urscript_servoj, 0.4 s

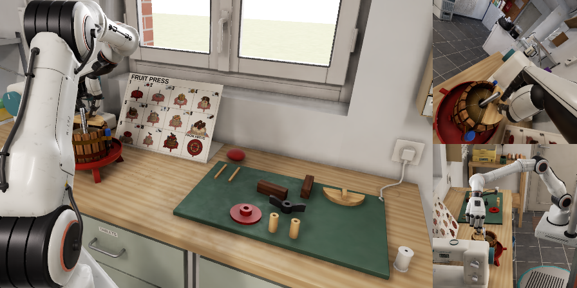R joints -46 33 71 23 75 -111, 425 597 203, 4 12 -99, -48 87 9, 0, tips 21 50 176, 23 79 178, 10 64 89, -15 61 80, -31 60 72. Torso joints 529. Base. Camera -15 -449 582, 65 63 -42, 71 -71 3
servoj([-0.8079, 0.5738, 1.2423, 0.3937, 1.3070, -1.9314])
rq_move(255)
set_thumb([0.021, 0.050, 0.176])
set_index([0.023, 0.079, 0.178])
set_middle([0.010, 0.064, 0.089])
set_ring([-0.015, 0.061, 0.080])
set_little([-0.031, 0.060, 0.072])
set_torso([0.529])
set_base([0.000, 0.000, 0.0000])

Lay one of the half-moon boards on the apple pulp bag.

servoj([-0.8086, 0.5759, 1.2850, 0.4274, 1.2676, -1.9519])
rq_move(254)
set_thumb([0.024, 0.076, 0.166])
set_index([0.027, 0.055, 0.168])
set_ring([-0.014, 0.061, 0.080])
